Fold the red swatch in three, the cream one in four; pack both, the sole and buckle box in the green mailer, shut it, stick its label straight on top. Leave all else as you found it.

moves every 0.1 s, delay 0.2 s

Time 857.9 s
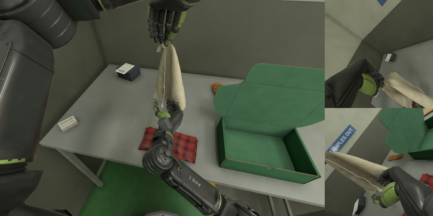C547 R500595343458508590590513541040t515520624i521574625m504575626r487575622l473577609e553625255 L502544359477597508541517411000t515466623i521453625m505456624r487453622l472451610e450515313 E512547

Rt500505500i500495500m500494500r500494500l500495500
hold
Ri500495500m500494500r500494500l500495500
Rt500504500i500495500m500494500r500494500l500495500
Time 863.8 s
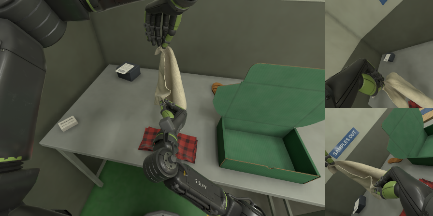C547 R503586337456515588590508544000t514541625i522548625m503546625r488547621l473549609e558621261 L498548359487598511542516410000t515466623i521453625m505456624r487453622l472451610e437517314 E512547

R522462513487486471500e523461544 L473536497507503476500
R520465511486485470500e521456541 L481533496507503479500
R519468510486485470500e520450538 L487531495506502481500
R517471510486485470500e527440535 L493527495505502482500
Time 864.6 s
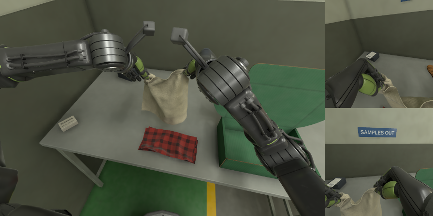C547 R522558348472583548547469582000t513544624i522549625m503548626r488547621l473549609e581575292 L485578357551581528542505410000t515466623i521453625m505456624r487453622l472451610e396546303 E512547

R511477509486485470500 L517509494505502486500
R510479509486485471500t505526487e502437499 L520504494504501486500
R509481507487487473500e501439495 L522500494504501487500
R509484504491490480500e498455494 L518497495503501490500
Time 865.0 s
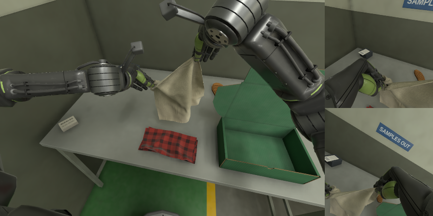C547 R527549351506597525513475596000t513545623i522549625m503548626r488547621l473549609e584547294 L492583354568566531541501409000t515466623i521453625m505456624r487453622l472451610e395553303 E512547

R505490502494493486500e497471495 L513497496502501494500t503475490m500505497
R503495501e498485497 L507499498501501497500t502483494i499506497m499497499r500494501l499494501
R502497499500499498500 Lt501499499i500489501m499483502r499485501l498485501
L500499499t500511501i500479502m500479502r500478500l499478500
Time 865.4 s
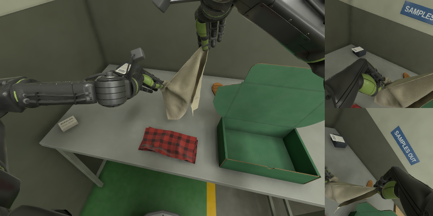C547 R531544353526595517499483599000t513545623i522549625m503548626r488547621l473549609e583533292 L498582353575557532540500408000t515466623i522452625m504455624r487452622l472450610e397556304 E512547

Lt500515502i500477500m501477501r500484500l500484499
R500499499 Lt499514502i499483500r501490499l501492499
Lt500506500i499493499r501494500l501495499
Lt500501500i499499500m500498500
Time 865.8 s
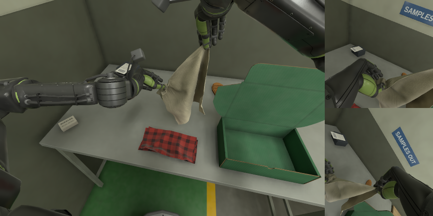C547 R531544353526595517498483598000t513545623i522549625m503548626r488547621l473549609e583532292 L498582353575557532540500408029t515476624i522431626m504432625r487432622l471430610e397556304 E512547

Li500501500r500498500l501497500
R501499498
hold
hold
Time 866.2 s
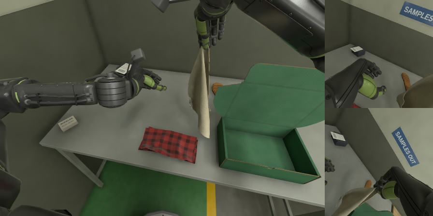C547 R531544353526595517498483598000t513545623i522549625m503548626r488547621l473549609e583532292 L498582353575557532539500408036t515478625i521428626m504428625r488428622l472426609e397556304 E512547

hold
hold
hold
hold
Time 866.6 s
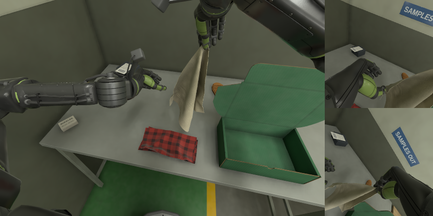C547 R531544353526595517498483598000t513545623i522549625m503548626r488547621l473549609e583532292 L498582353575557532539500408035t515478625i521428626m504428625r488428622l473426609e397556304 E512547

hold
hold
L499499499t500502500i500497500m500498500r500497500l500498500
L493499500
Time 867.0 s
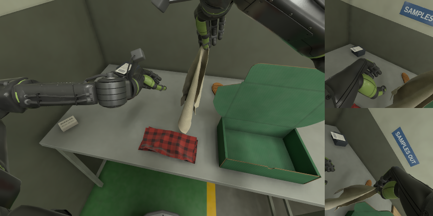C547 R531544353526595517498483598000t513545623i522549625m503548626r488547621l473549609e583533292 L498582353575557532539500408035t515478625i521428626m504428625r488428622l473426609e397556304 E512547

L484499502i500498500r500498500
L473499504
L465498506
L469498505
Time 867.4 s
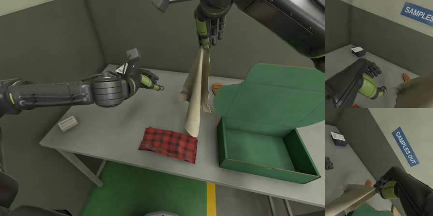C547 R531544353526595517498483598000t513545623i522549625m503548626r488547621l473549609e583532292 L493582354575557532539500408039t515480625i521426626m504426625r487425622l472424609e391556298 E512547

L479499503
L491499501
L499499500
hold
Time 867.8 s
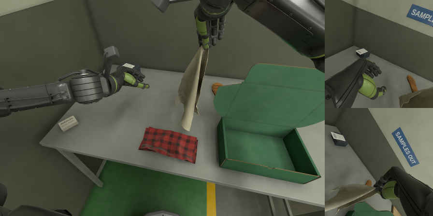C547 R531544353526595517498483598000t513545623i522549625m503548626r488547621l473549609e584533292 L481582357575557532539500408039t515480625i521426626m504426625r487425622l472424609e384555291 E512547

hold
hold
hold
hold
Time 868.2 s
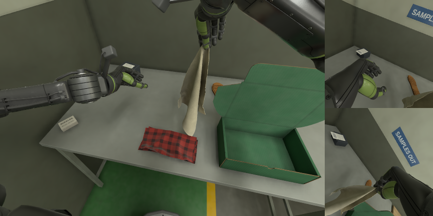C547 R531544353526595517498483598000t513545623i522549625m503548626r488547621l473549609e583533292 L481582357575557532539500408039t515480625i521426626m504426625r487425622l472424609e384555290 E512547

R501499498
hold
hold
hold
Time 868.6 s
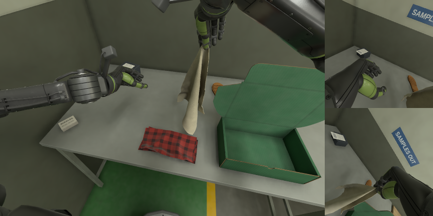C547 R531544353526595517498483598000t513545623i522549625m503548626r488547621l473549609e583533292 L481582357575557532540500408039t515480625i521426626m504426625r487425622l472424609e384555290 E512547

hold
Lt500503500i500497500m500499500
Lt500511501i501487502m500492501r500508497l501503499
Lt500522501i502478501m501481502r501524482l504520493
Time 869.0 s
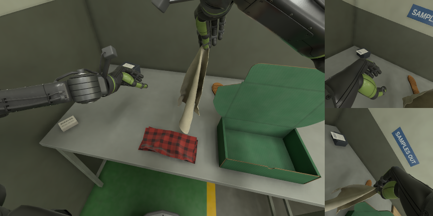C547 R531544353526595517498483598000t513545623i522549625m503548626r488547621l473549609e583533292 L481582357575557532539500408039t515480625i521426626m504426625r487425622l472424609e384555291 E512547

Lt500527498i502478499m502473500r502535458l506535476
Lt500521497i502482497m502476499r502524453l505531459
Lm501486498r501509466l501515461
Ll500503477
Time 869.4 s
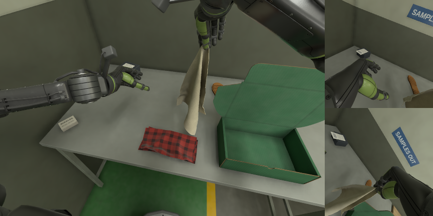C547 R531544353526595517498483598000t513545623i522549625m503548626r488547621l473549609e583533292 L481582357575557532540500408093t515507624i523399626m506399626r489460582l478459585e384555291 E512547

Lr500500495l500500491
Ll501500496
Ll501500498
hold
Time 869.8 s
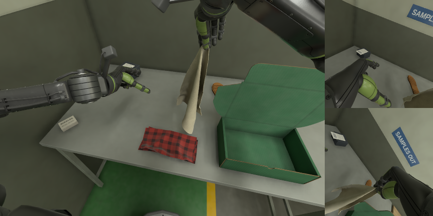C547 R531544353526595517498483598000t513545623i522549625m503548626r488547621l473549609e583533292 L481582357575557532539500408096t515512623i524394624m506394625r490460567l478461561e384555291 E512547

hold
hold
hold
hold
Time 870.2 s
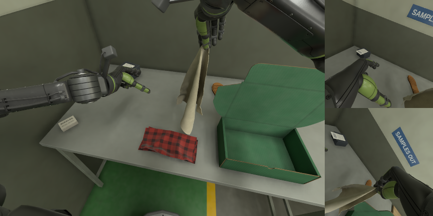C547 R531544353526595517498483598000t513545623i522549625m503548626r488547621l473549609e583533292 L481582357575557532539500408096t515512623i524394624m506394625r490460567l479461560e384555291 E512547

hold
hold
hold
hold
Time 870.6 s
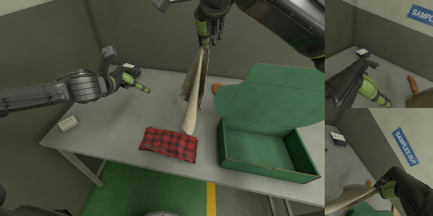C547 R531544353526595517498483598000t513545623i522549625m503548626r488547621l473549609e583533292 L481582357575557532539500408096t515512623i524394624m506394625r490460567l479461560e384555291 E512547

hold
hold
hold
hold
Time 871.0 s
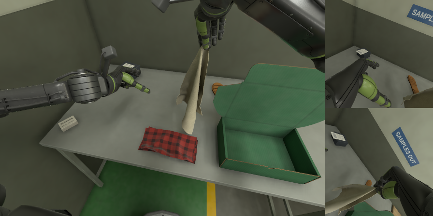C547 R531544353526595517498483598000t513545623i522549625m503548626r488547621l473549609e583533292 L481582357575557532539500408096t515512623i524394624m506394625r490460567l479461560e384555291 E512547

hold
hold
hold
hold
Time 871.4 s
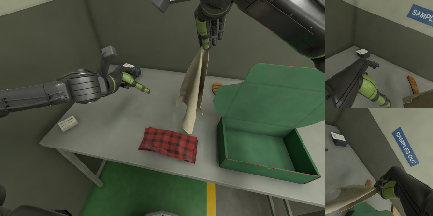C547 R531544353526595517498483598000t513545623i522549625m503548626r488547621l473549609e583533292 L481582357575557532539500408096t515512623i524394624m506394625r490460567l479461560e384555291 E512547

hold
hold
hold
hold
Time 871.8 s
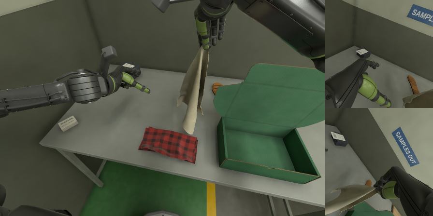C547 R531544353526595517498483598000t513545623i522549625m503548626r488547621l473549609e583533292 L481582357575557532539500408096t515512623i524394624m506394625r490460567l479461560e384555291 E512547

hold
hold
hold
hold
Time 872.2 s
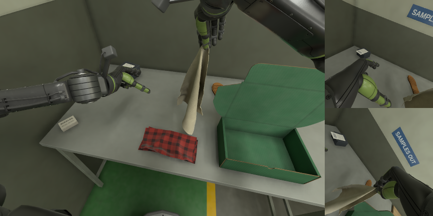C547 R531544353526595517498483598000t513545623i522549625m503548626r488547621l473549609e583533292 L481582357575557532539500408096t515512623i524394624m506394625r490460567l479461560e384555291 E512547

hold
hold
hold
hold
